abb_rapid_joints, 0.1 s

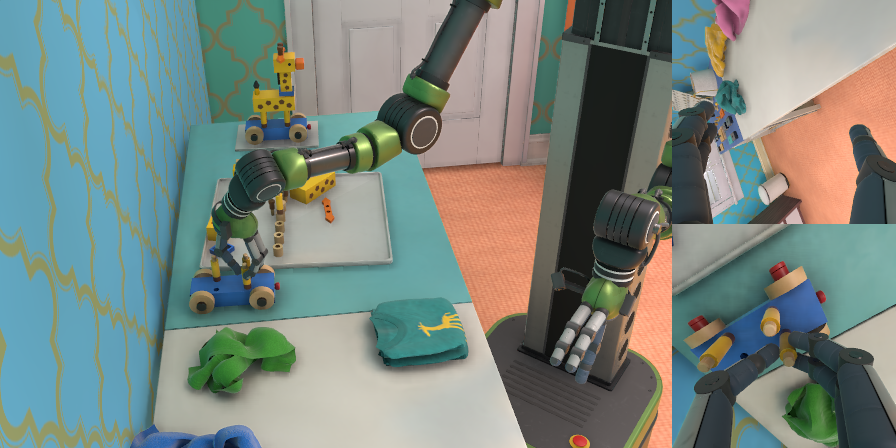R joints 18 27 70 -31 -75 -123, 622 -452 84, -1 4 -100, -29 96 5, 8, tips 0 -12 145, 12 13 146, -12 12 145. L joints 0 6 112 0 -109 0, 600 221 178, 75 0 -66, -66 0 -75, 126, tips 0 75 145, 12 -74 147, -12 -74 147. Torso joints 622. Base. Camera 1478 479 1029, -65 -52 -56, -61 79 -4
T_ROB_R: MoveAbsJ [18.3,27.2,69.9,-30.8,-75.4,-123.0], vmax, fine, tool0;
T_ROB_R: g_MoveTo 7.5;
T_ROB_R: Set_thumb [0.0,-12.4,144.8];
T_ROB_R: Set_index [11.5,12.6,145.7];
T_ROB_R: Set_middle [-11.5,11.7,145.3];
T_ROB_L: MoveAbsJ [0.1,5.9,111.7,0.0,-109.1,-0.2], vmax, fine, tool0;
T_ROB_L: g_MoveTo 126.1;
T_ROB_L: Set_thumb [0.0,75.2,145.4];
T_ROB_L: Set_index [11.5,-74.1,146.5];
T_ROB_L: Set_middle [-11.5,-74.1,146.5];
Set_torso [621.9];
Set_base [0.0,0.0,0.0];

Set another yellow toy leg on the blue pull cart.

T_ROB_R: MoveAbsJ [18.3,27.2,71.0,-30.6,-76.3,-123.6], vmax, fine, tool0;
T_ROB_R: g_MoveTo 14.4;
T_ROB_R: Set_thumb [0.0,-16.4,144.8];
T_ROB_R: Set_index [11.5,16.6,145.7];
T_ROB_R: Set_middle [-11.5,15.7,145.3];
Set_base [-0.2,-0.1,0.0];
